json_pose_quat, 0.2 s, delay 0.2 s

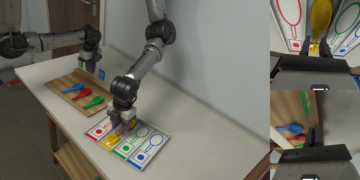R -14 44 875, 0 0 -100, -16 99 0, 6. L 350 -53 835, 0 0 -100, 97 26 0, 30. Base. Camera 861 -503 1470, -59 58 -56, 64 76 11
{"right": {"position": [-0.014, 0.044, 0.875], "rotation": [0.000, -0.078, 0.997, -0.002], "gripper": 0.006}, "left": {"position": [0.350, -0.053, 0.835], "rotation": [0.002, 0.610, 0.793, 0.000], "gripper": 0.030}, "base": [0.000, 0.000, 0.000]}

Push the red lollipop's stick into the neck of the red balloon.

{"right": {"position": [-0.013, 0.043, 0.923], "rotation": [-0.001, -0.078, 0.997, 0.006], "gripper": 0.000}, "left": {"position": [0.349, -0.053, 0.882], "gripper": 0.036}}
